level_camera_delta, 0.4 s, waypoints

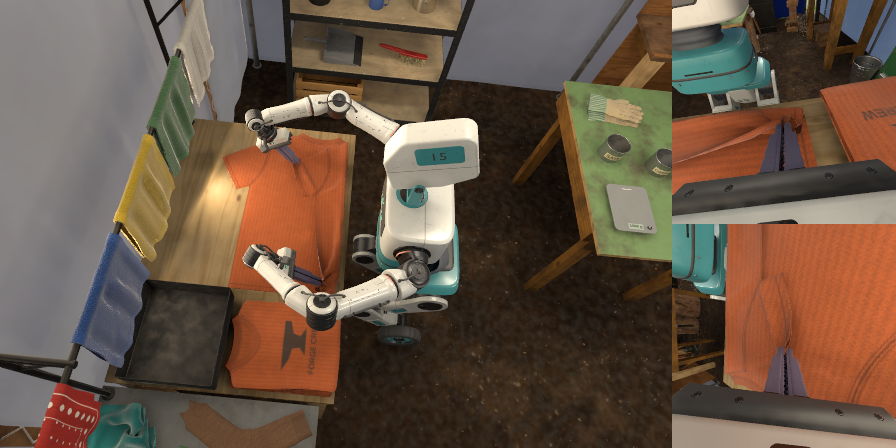R -80 1469 1024, 53 85 -5, -85 53 7, 2. L 15 1474 528, 76 64 -7, -9 0 -100, 3. Base. Camera 2304, 5 89 45, 100 -6 0

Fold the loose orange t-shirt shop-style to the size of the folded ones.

R503502500500500499499 L499501499500500500497 B500500500
